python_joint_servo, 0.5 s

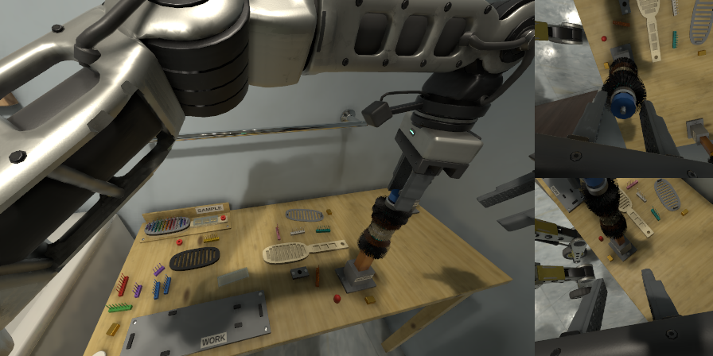R joints 116 76 -103 99 -51 85 -62, 409 -299 1035, 4 57 -82, 100 -7 0, 42. L joints 121 -18 -104 56 -53 89 155, 408 -151 1044, 0 0 -100, 100 -8 0, 40. Torso joints 357. Base. Camera 126 19 1247, 80 17 -58, 21 -98 0
right.servo_j([2.032, 1.332, -1.800, 1.720, -0.890, 1.482, -1.078])
right.gripper.move(0.042)
left.servo_j([2.103, -0.309, -1.811, 0.973, -0.929, 1.550, 2.698])
left.gripper.move(0.040)
torso.move(0.357)
base.move(0.000, 0.000, 0.000)

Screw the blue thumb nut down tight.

left.servo_j([2.103, -0.309, -1.811, 0.973, -0.930, 1.550, 2.700])
left.gripper.move(0.014)
